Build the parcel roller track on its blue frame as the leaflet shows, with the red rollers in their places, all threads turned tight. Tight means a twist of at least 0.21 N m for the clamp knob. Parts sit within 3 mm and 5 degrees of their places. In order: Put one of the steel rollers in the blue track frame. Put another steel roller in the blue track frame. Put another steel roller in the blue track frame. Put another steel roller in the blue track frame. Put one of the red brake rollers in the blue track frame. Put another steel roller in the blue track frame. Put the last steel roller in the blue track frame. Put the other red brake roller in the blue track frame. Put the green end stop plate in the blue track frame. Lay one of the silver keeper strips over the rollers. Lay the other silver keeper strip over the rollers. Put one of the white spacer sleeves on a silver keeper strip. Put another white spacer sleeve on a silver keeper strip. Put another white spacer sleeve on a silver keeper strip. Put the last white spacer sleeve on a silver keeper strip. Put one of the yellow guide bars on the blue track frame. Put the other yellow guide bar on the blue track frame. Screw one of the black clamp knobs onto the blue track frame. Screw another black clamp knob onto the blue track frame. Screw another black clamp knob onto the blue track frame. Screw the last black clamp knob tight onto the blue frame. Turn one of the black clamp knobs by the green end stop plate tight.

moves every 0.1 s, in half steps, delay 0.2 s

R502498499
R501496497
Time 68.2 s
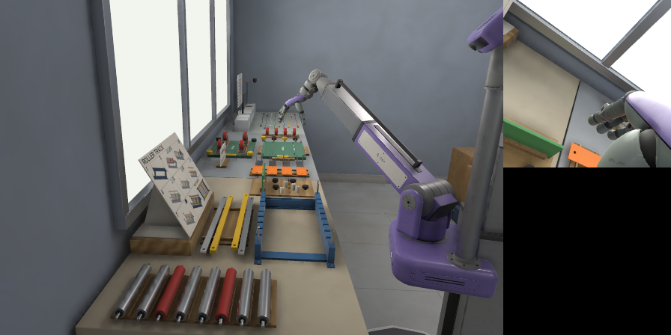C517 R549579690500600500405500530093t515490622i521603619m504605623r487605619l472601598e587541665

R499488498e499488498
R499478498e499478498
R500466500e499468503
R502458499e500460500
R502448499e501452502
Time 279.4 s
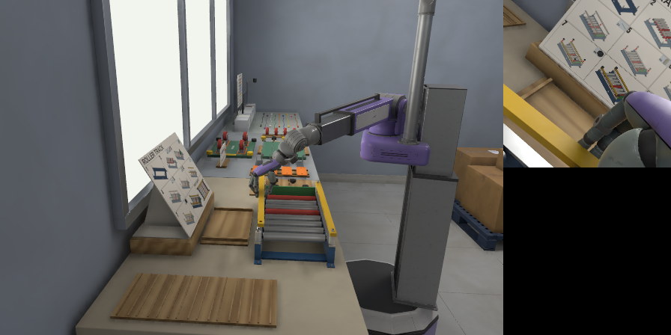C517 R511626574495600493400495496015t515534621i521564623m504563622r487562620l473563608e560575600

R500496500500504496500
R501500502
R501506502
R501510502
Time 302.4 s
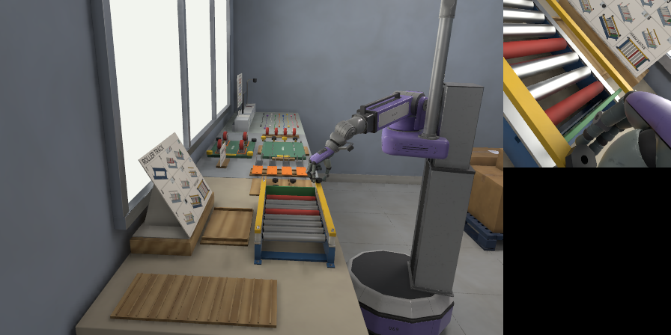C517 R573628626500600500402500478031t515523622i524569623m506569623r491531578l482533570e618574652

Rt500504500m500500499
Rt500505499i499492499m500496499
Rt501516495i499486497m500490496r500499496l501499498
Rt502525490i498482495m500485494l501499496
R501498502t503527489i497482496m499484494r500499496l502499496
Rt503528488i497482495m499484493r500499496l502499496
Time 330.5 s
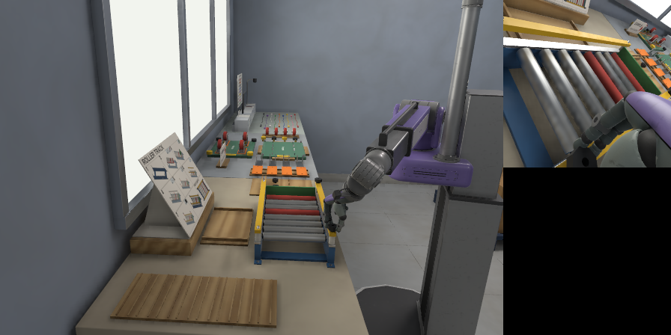C517 R563628514500600500460500591021t508528621i524563622m507565623r492529564l483531556e592575511

R500496500500516500500
R498498501499510498500
R498496501497504499500t511516495i498492498m498490496
R498496501498498501500t501500500i500501500m499500500r500501500l500500499
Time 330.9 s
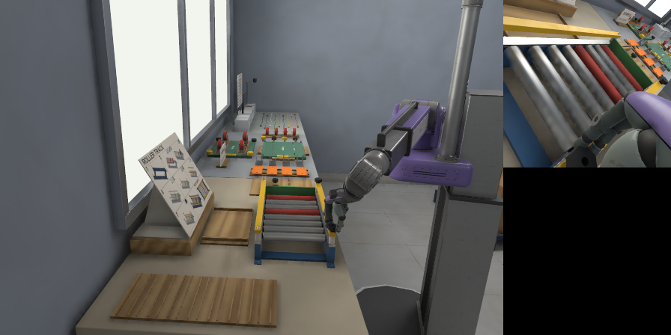C517 R563628514499600500469499595021t509528621i524564622m508565623r492529564l483531556e590575509

Rt500499500m500501500r500500501l501500500
R500496500500498500500i500501500r500499500l500500501
Rt502500500m501500500r500499500l500500501
Rt502499500i500501500m500500499r500500499
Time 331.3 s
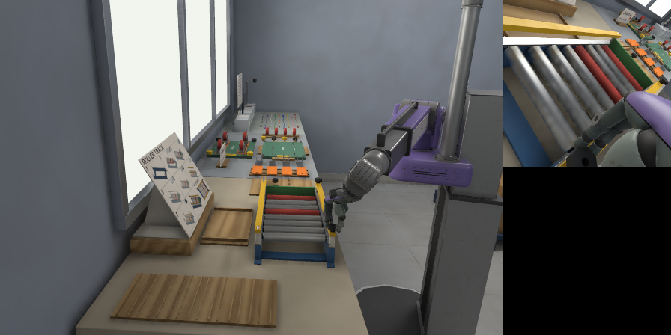C517 R563628514500600500468500595024t507527621i524565623m507567624r492529564l483531556e590575510

Rt502495500i500505500m500504499r500501500
Rt505492500i499510500m499509499r500500503l500500502
Rt506492500i499511500m499510499r499501509l500501507
Rt505496501i500507500m499506500l500501511
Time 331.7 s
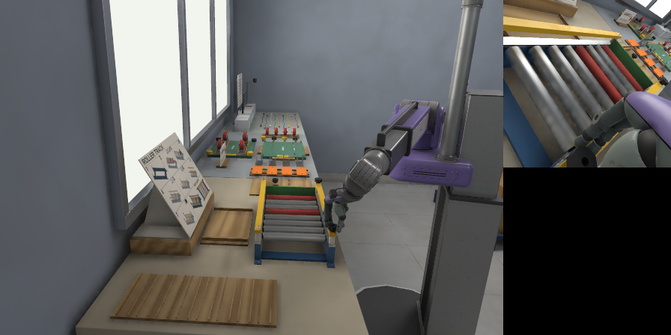C517 R563628513500600500468500595028t508525621i524567623m508569623r492529564l482531556e590575509

Ri500501500m499501500r499502509
R501496502i500499500r500502505l500501504
R500476504r500501503l500501502
R498454511500498500500r500501502l500501504
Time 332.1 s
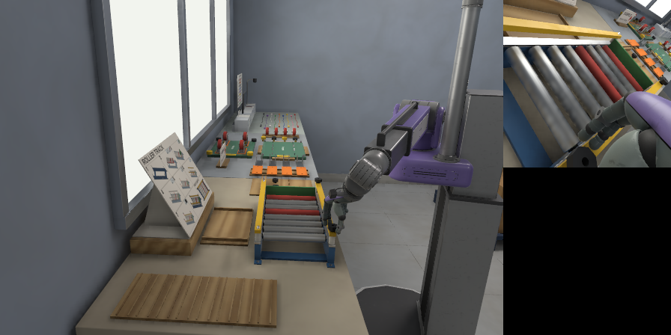C517 R563628513500600500468500595045t514518622i524577623m507577623r491530574l482531566e590575509

R492442541500488500500
R486444578500478500500
R481466610500470500500
R476490624500464500500
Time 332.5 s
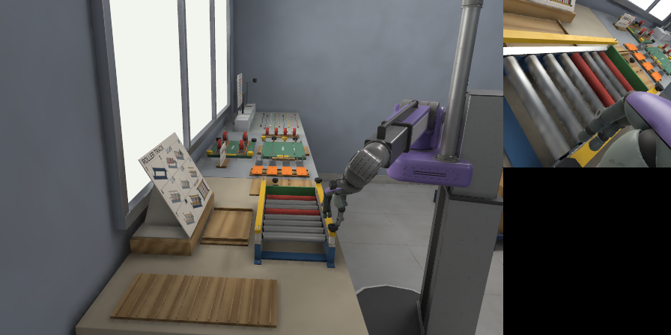C517 R562621516500600500465500594044t515518622i524576623m506577623r491531578l482532569e590569513

R474504629500462500500
R472506632500462500500
R470506626501462502500
R462508621501460502500
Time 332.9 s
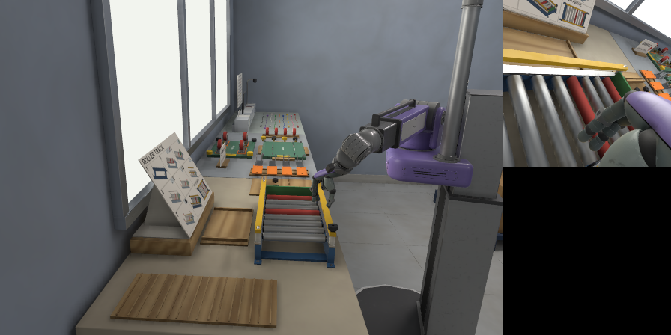C517 R558617540501600499444501583044t515518622i524576623m506577623r491532579l482532570e593565539

R437508605501462502500
R413508594501462502500
R402506597501462502500
R402506609501462502500
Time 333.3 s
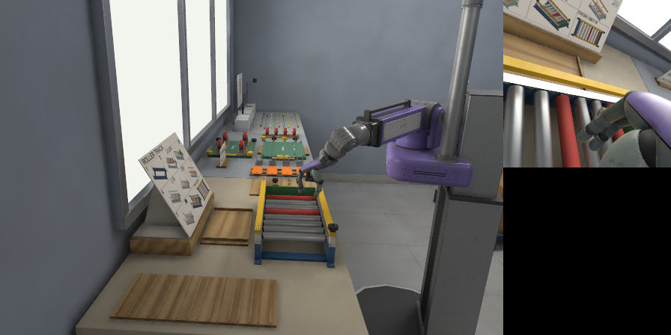C517 R550618564501600499424501565044t515518622i524576623m506577623r491532579l482532570e592566565

R410506625499462503500
R418508640499462503500
R432506656501462504500
R449506662501462504500
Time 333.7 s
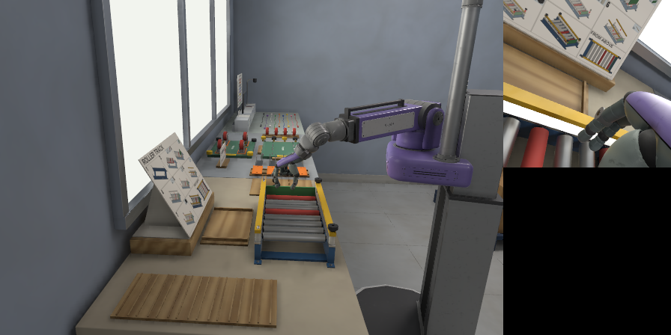C517 R531620585502600500409502542044t515518622i524576623m506577623r491532579l482532570e580567587

R469506669501462502500
R488506669499462503500
R509506667501462502500
R526506657501462502500
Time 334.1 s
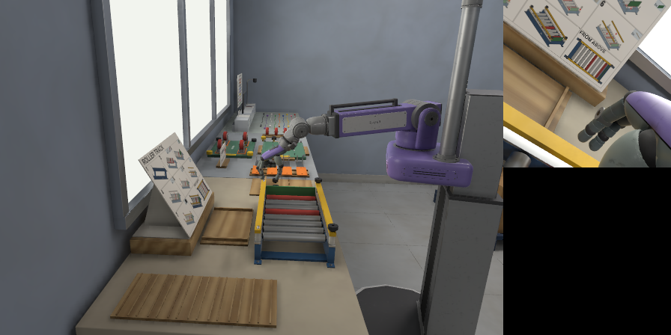C517 R520621617501600500401501516044t515518622i524576623m506577623r491532579l482532570e572569618

R542506642501462502500
R551508630501462502500
R552516615502462499500
R543530599502464499500
